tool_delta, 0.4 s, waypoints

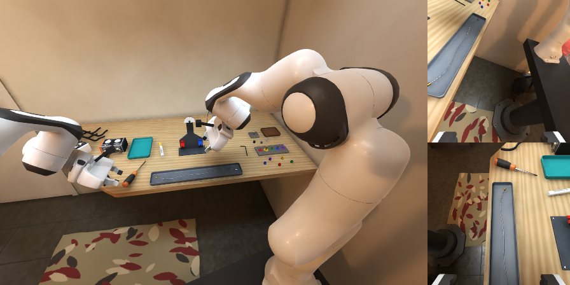R -36 509 688, -62 78 -10, -16 0 99, 80. L -380 533 497, 81 59 5, 30 -34 -89, 80. Camera 730, 0 59 81, 100 0 0

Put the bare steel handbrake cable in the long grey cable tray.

done
